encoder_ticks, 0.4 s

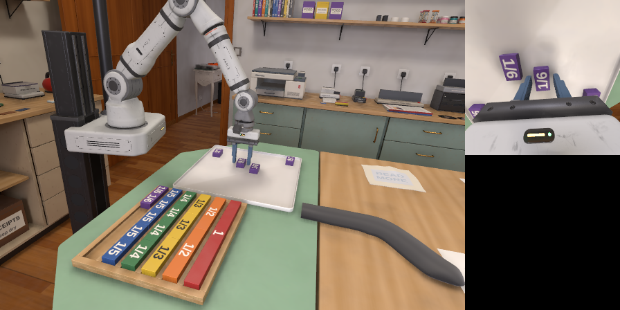R joints 15 38 111 0 31 -94, 540 -126 884, -1 0 -100, -98 17 1, 44. Torso joints 544. Base. Camera 547 -1098 1295, -4 93 -37, 100 6 6
2214,2480,3314,2045,2403,974,44,544,0,0,2048

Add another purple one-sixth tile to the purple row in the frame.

2214,2480,3314,2045,2403,975,23,544,0,0,2048
